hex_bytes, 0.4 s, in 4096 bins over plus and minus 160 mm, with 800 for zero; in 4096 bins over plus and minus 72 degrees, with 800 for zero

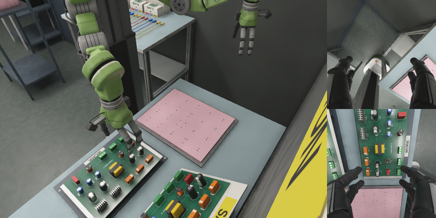R -149 545 419, 0 100 0, -77 0 64, 87, tips 18 -52 147, 18 51 147, -18 51 147, -18 -51 147. L 328 490 881, 0 100 0, -5 0 -100, 126, tips 18 74 147, 18 -74 147, -18 -74 147, -18 74 147. Base. Camera 682, -2 71 70, 100 3 0

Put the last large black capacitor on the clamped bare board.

A3C8917CB8047FB8000008007458038008BE8058008BE8058007438057FC8037FE800800800000800800800800800800800800800800800800800800800
